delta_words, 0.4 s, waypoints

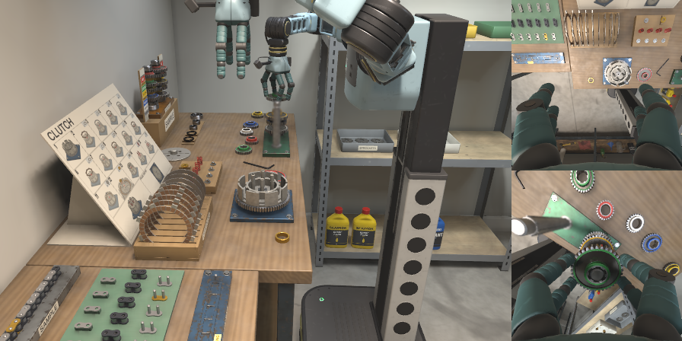R 72 396 1479, 0 100 0, -56 0 83, 59, tips 20 -37 130, 19 38 131, -19 38 131, -19 -37 131. L -43 174 880, 0 100 0, 6 0 100, 112, tips 19 66 131, 19 -66 131, -19 -66 131, -19 66 131. Base. Camera 561, 0 42 91, 100 0 0

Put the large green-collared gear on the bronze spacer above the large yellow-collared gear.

R down 9 near 1 close 15t499534490i503446474m503446475r503553475 L tipaway 0 B500500500
